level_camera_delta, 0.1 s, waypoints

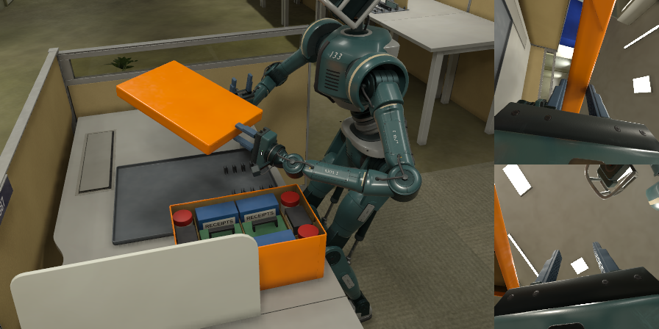R -45 627 1602, 17 -95 -26, 84 0 54, 60. L -52 649 1217, -77 -25 59, 18 -97 -17, 37. Base. Camera 949, -2 53 85, 100 4 0

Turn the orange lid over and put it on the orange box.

R506499505499500500500 L561509445498473496463 B500500500
